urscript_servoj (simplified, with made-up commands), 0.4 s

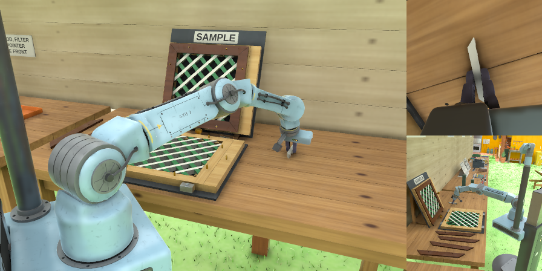R joints -22 78 -28 37 27 58 -51, 814 220 18, 32 20 -93, 55 -84 1, 12. Torso joints 516. Base. Camera -24 -606 524, 45 81 -37, 87 -49 0
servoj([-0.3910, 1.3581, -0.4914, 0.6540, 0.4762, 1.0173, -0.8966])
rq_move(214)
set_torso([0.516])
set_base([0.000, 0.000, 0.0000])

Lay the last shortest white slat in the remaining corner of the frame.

servoj([-0.4081, 1.3349, -0.5419, 0.6706, 0.5164, 1.0516, -0.9209])
rq_move(254)
set_base([0.000, 0.000, 0.0005])
